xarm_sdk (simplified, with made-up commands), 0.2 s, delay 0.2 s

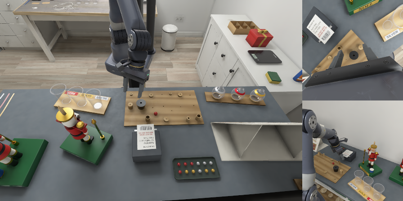R 443 205 168, 33 -7 -94, -19 -98 1, 63. Base. Camera 839 378 667, -59 -13 -79, -25 97 3
arm.set_servo_cartesian([442.8, 205.3, 167.6, 179.6, -19.6, -11.1])
arm.set_gripper_position(488)
base.move(0.0, 0.0, 0.0)

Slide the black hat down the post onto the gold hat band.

arm.set_servo_cartesian([403.5, 230.5, 109.4, 180.0, -20.1, -11.9])
arm.set_gripper_position(493)
